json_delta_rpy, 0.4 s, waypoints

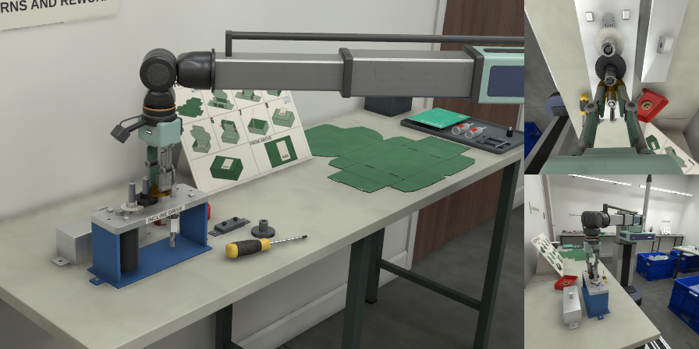R 702 -629 949, 0 0 -100, 0 -100 0, 20. Camera 1678 520 1581, -69 -62 -38, -68 73 5

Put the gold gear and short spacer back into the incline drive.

{"arm": {"position": {"x": 0.9, "y": -0.6, "z": -0.5}, "rotation": {"roll": -0.1, "pitch": -0.2, "yaw": 0.0}, "grip": 0.34}}
